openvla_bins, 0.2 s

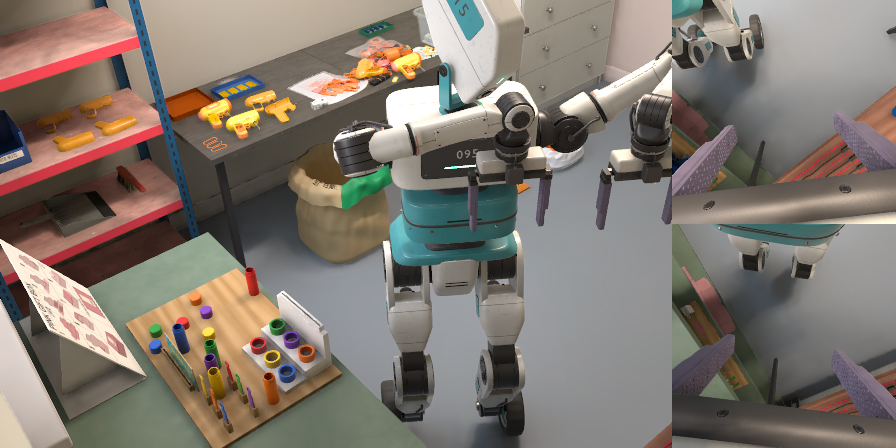R 359 -5 1471, 9 80 60, 100 -8 -4, 128. L 633 -9 1486, 9 80 60, 100 -8 -3, 128. Base. Camera 1259, -9 -80 -60

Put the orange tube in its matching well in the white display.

128 128 128 128 128 128 255 128 128 128 128 128 128 255 150 127 103
